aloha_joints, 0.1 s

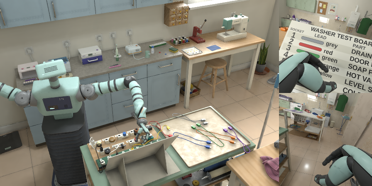R joints 55 131 -39 119 157 -47 28, 430 -333 245, 0 50 -86, 100 0 0, 16, tips 12 20 104, 13 59 105, 6 36 62. L joints 63 107 -65 90 118 -13 64, 597 517 176, 62 -58 -53, -69 -73 0, 16, tips 12 -19 105, 13 -60 105, 5 -37 62. Torso joints 185. Base. Camera 1800 355 1320, -83 12 -55, 16 99 -2
[1.103, 1.867, -1.142, 1.578, 2.064, -0.227, 1.120, 0.20, 0.012, -0.019, 0.105, 0.013, -0.060, 0.105, 0.005, -0.037, 0.062, 0.966, 2.278, -0.682, 2.079, 2.735, -0.822, 0.491, 0.19, 0.012, 0.020, 0.104, 0.013, 0.059, 0.105, 0.006, 0.036, 0.062, 0.185, 0.000, 0.000, 0.000]

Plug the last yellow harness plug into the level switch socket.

[1.103, 1.867, -1.142, 1.577, 2.063, -0.225, 1.121, 0.20, 0.013, -0.019, 0.105, 0.013, -0.059, 0.105, 0.005, -0.037, 0.062, 0.965, 2.277, -0.681, 2.078, 2.734, -0.823, 0.492, 0.20, 0.013, 0.020, 0.104, 0.012, 0.060, 0.106, 0.006, 0.037, 0.062, 0.185, 0.000, 0.000, 0.001]
